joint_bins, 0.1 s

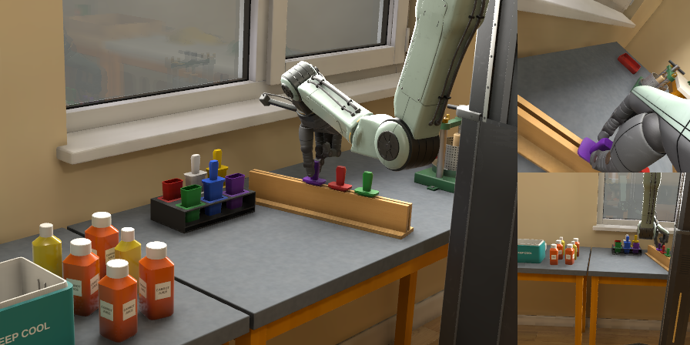R joints 87 8 98 -34 -91 63, 3 -504 115, 0 0 -100, -90 -43 0, 5, tips 20 39 149, 21 74 150, 8 52 90, -13 48 79. Torso joints 767. Base. Camera 1183 1103 702, -51 -81 -29, -85 53 3

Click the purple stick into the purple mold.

128 128 128 128 128 128 0 127 129 128 128 127 128 128 128 128 128 128 128 128 128 128 128
